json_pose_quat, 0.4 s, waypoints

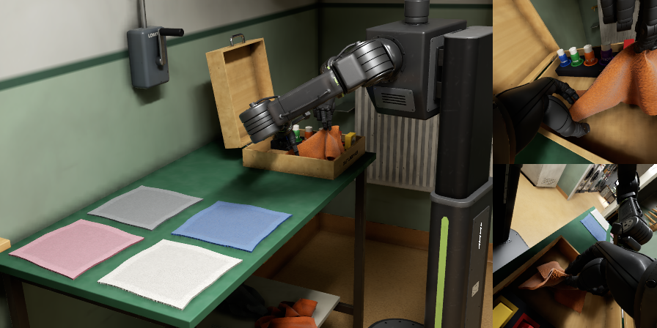R 394 -92 951, 0 0 -100, -28 96 0, 2, tips 12 29 105, 21 42 105, 7 43 107, -9 36 47, -18 35 43. L 464 2 879, -21 -27 -94, -81 59 1, 46, tips 13 -10 104, 20 -69 105, 5 -69 105, -8 -34 55, -18 -32 50. Base. Camera -709 1580 1532, 62 -71 -33, -76 -65 -4
{"right": {"position": [0.394, -0.092, 0.951], "rotation": [0.001, -0.140, 0.990, -0.002], "gripper": 0.002, "thumb": [0.012, 0.029, 0.105], "index": [0.021, 0.042, 0.105], "middle": [0.007, 0.043, 0.107], "ring": [-0.009, 0.036, 0.047], "little": [-0.018, 0.035, 0.043]}, "left": {"position": [0.464, 0.002, 0.879], "rotation": [0.157, 0.447, -0.877, 0.076], "gripper": 0.046, "thumb": [0.013, -0.010, 0.104], "index": [0.020, -0.069, 0.105], "middle": [0.005, -0.069, 0.105], "ring": [-0.008, -0.034, 0.055], "little": [-0.018, -0.032, 0.050]}, "base": [0.000, 0.000, 0.000]}

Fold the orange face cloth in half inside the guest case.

{"right": {"position": [0.395, -0.092, 0.951], "rotation": [0.002, -0.134, 0.991, 0.000], "gripper": 0.000, "thumb": [0.014, 0.045, 0.100], "index": [0.017, 0.033, 0.102], "middle": [0.004, 0.034, 0.102]}, "left": {"position": [0.464, 0.001, 0.877], "rotation": [0.156, 0.446, -0.878, 0.075], "gripper": 0.036, "thumb": [0.013, -0.015, 0.104], "index": [0.020, -0.064, 0.105], "middle": [0.005, -0.064, 0.105], "little": [-0.017, -0.033, 0.049]}}
